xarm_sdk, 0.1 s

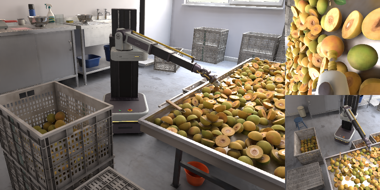R 685 743 651, 54 64 -55, 27 -75 -61, 0. Camera 2241 -37 1276, -92 9 -39, 9 100 3
arm.set_servo_cartesian([684.8, 742.7, 651.4, -132.0, -35.3, -12.8])
arm.set_gripper_position(0)

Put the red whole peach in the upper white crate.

arm.set_servo_cartesian([688.0, 746.2, 649.3, -132.0, -35.3, -13.1])
